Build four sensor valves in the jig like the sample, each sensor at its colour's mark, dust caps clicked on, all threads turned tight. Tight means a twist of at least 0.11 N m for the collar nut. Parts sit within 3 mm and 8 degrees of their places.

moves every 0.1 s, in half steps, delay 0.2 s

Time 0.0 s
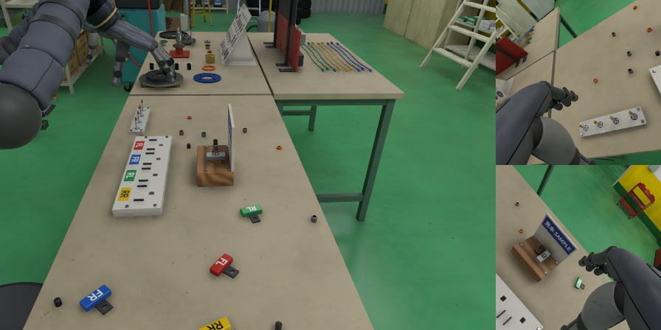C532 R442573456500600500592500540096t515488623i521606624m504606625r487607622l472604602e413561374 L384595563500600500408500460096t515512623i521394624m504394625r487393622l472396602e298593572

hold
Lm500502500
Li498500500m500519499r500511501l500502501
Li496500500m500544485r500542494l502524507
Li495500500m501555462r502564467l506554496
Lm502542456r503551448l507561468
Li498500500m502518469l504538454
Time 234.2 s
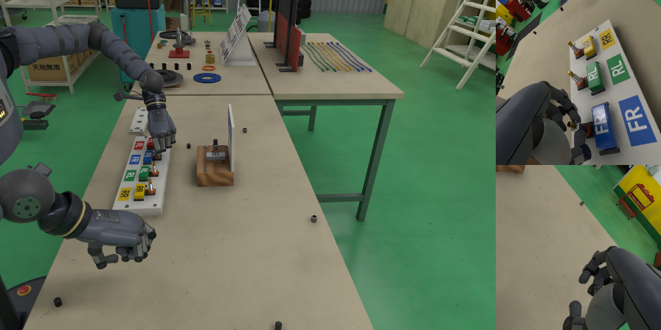C532 R451626369506600503587494549015t517526606i517568608m507544574r490540566l479539559e360575313 L436648497502600495470505595003t518467606i519442608m506456564r490459557l478459552e374581575

L499500497500606500500
L497500498500608500500
L497500498502602501500e569494425
L498500499502582501500e559480435
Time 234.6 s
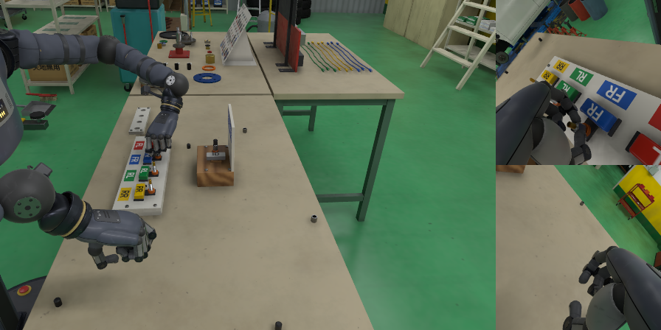C532 R451626369506600502587494549015t517526606i517568608m507544574r490540566l479539559e360576313 L435648497498600494541506591003t518467606i519442608m506455562r490457556l478458551e387588564

L498498499503558499500
L498500499503530499500
L499500502
hold
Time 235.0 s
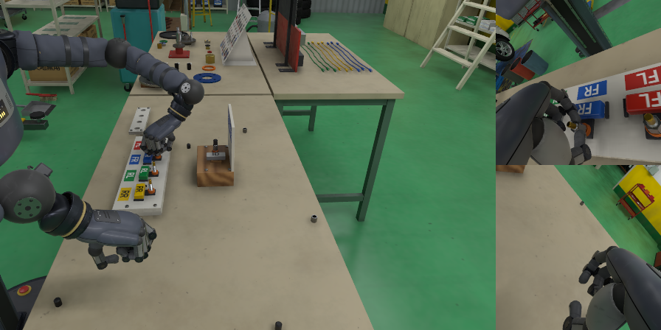C532 R451626369506600502587494549015t517526606i517568608m507544574r490540566l479539559e360576313 L435647496495600496585506552003t518467606i519442608m506455562r490457556l478458551e398586551

hold
hold
hold
hold
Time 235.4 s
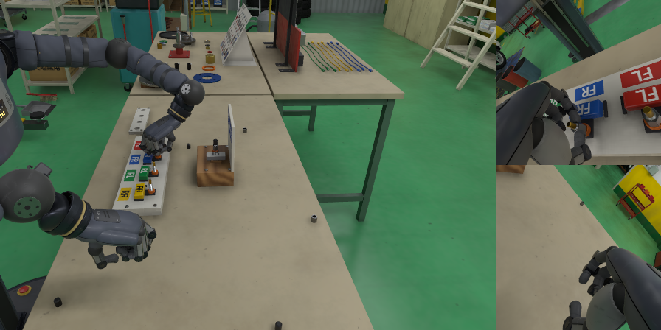C532 R451626369506600502587494549015t517526606i517568608m507544574r490540566l479539559e360576313 L435647496495600497588506548003t518467606i519442608m506455562r490457556l478458551e399586550

Lt501494496i500506497
L500500500500494500500t500498499i500502499
L500500500500476500500t500501500i500499500
L500500500500452500500t500503500i501498500
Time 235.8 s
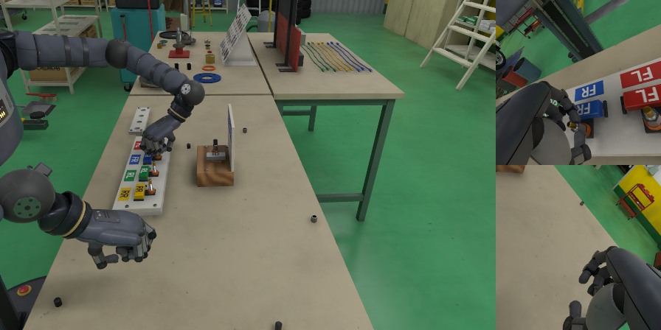C532 R451626369506600503587494549015t517526606i517568608m507544574r490540566l479539559e360576313 L435648496495600497588506548003t518467606i519442608m506455562r490457556l478458551e399586550

L501500503500424500500t500504501i500497500e457500556
L501500503500404500500t500505500i500495500m500500501
L501498503500394500500i499495500m500501505r500501502l500501501e425494576
L501498503498394499500t500501500i499496500m500501506r500502506l501502505
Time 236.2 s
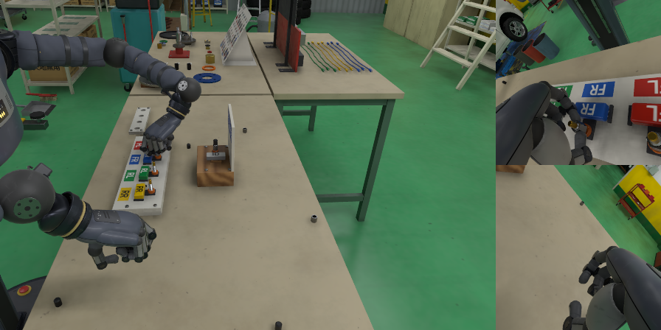C532 R451626369506600503587494549015t517526606i517568608m507544574r490540566l479539559e360576313 L435648496496600496567505574007t518469607i519440608m506455562r490457556l478458551e394587557

L501498503498398499500i499498500m500500506r500502504l500502504e428478559
L501500503499404497500m500500506r500502507l501502506e441462546
L501498503499418497500m500501505
L499498502498434499500m500501504r500501505l501501504
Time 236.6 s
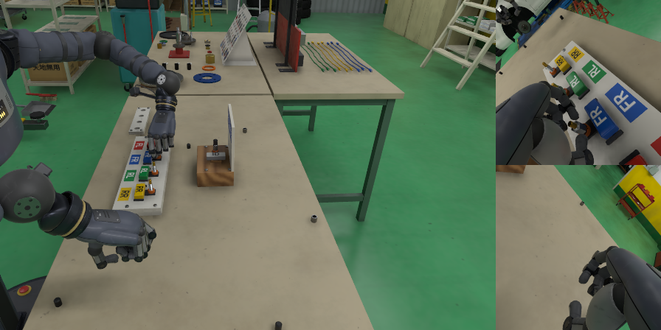C532 R451626369506600503587494549015t517526606i517568608m507544574r490540566l479539559e360576313 L436648497499600495497505600012t518472607i518434608m506456568r490459560l478460554e379584572

L500500500498444499500r500500502e488464509
L498500499500446500500l500500501
L497498501500446500500
L497500501500444500500
